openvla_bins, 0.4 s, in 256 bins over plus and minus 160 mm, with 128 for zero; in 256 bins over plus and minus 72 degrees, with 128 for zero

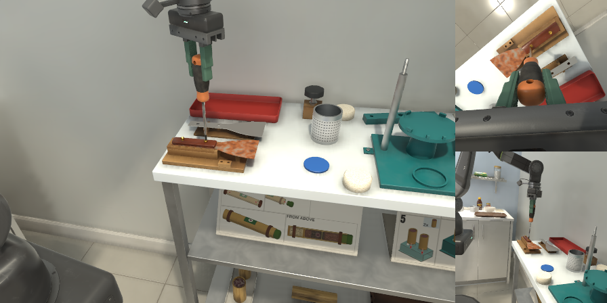R -57 -166 710, 5 82 58, -71 -38 59, 31. Base. Camera 492, -5 -82 -58

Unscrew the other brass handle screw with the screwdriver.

128 127 126 131 180 165 0 128 128 128
